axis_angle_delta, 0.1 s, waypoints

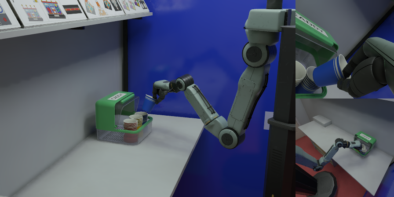R 652 68 199, 48 -10 -87, 87 -6 49, 0, tips 19 48 148, 23 62 150, 8 54 76, -14 52 67. Base. Camera -827 1386 742, 74 -63 -26, -65 -76 1

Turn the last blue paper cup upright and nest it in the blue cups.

position: 3.7 1.9 -0.9; rotation: -0.87 -0.50 -0.01 16.5; thumb: 0.1 0.9 -0.3; index: 0.2 -0.9 -0.3; middle: 0.0 0.0 0.0; ring: 0.0 0.0 0.0
base: 0.0 0.0 0.0
